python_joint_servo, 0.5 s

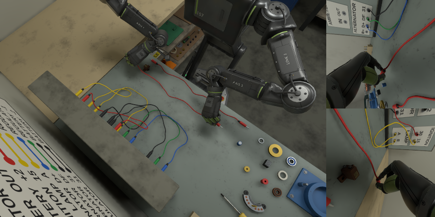R joints 97 32 -133 133 34 -108 88, 390 -260 61, 8 -74 -67, 99 10 1, 1, tips 14 35 125, 16 58 126, 6 45 65, -10 42 58, -22 41 52. L joints 88 48 -118 134 28 -105 77, 394 280 63, 3 64 -77, -100 3 -1, 1, tips 14 -36 124, 16 -59 125, 6 -44 65, -10 -42 58, -22 -41 52. Torso joints 456. Base. Camera 732 302 922, -26 -27 -93, -64 77 -5
right.servo_j([1.696, 0.564, -2.325, 2.320, 0.587, -1.877, 1.529])
right.gripper.move(0.001)
right.move_thumb(0.014, 0.035, 0.125)
right.move_index(0.016, 0.058, 0.126)
right.move_middle(0.006, 0.045, 0.065)
right.move_ring(-0.010, 0.042, 0.058)
right.move_little(-0.022, 0.041, 0.052)
left.servo_j([1.537, 0.838, -2.056, 2.340, 0.484, -1.838, 1.343])
left.gripper.move(0.001)
left.move_thumb(0.014, -0.036, 0.124)
left.move_index(0.016, -0.059, 0.125)
left.move_middle(0.006, -0.044, 0.065)
left.move_ring(-0.010, -0.042, 0.058)
left.move_little(-0.022, -0.041, 0.052)
torso.move(0.456)
base.move(0.000, 0.000, 0.000)

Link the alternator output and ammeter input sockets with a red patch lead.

right.servo_j([1.946, 0.632, -2.181, 2.339, 0.775, -1.787, 1.273])
right.gripper.move(0.000)
right.move_thumb(0.016, 0.044, 0.123)
right.move_index(0.017, 0.049, 0.124)
right.move_middle(0.006, 0.044, 0.064)
right.move_ring(-0.010, 0.043, 0.058)
right.move_little(-0.021, 0.041, 0.052)
left.servo_j([1.794, 0.963, -1.903, 2.349, 0.772, -1.590, 0.862])
left.gripper.move(0.000)
left.move_thumb(0.014, -0.043, 0.122)
left.move_index(0.017, -0.051, 0.123)
